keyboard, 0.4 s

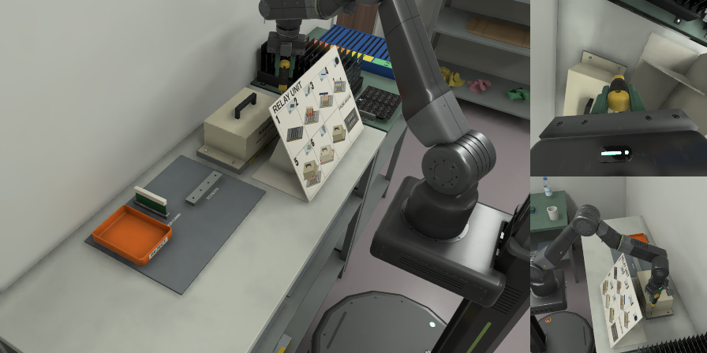R 98 737 1286, 0 100 -1, 100 0 -8, 31. Base. Camera 934, 4 68 74, 100 -5 0

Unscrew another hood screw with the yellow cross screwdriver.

> d1 s1 e45 l1 x9
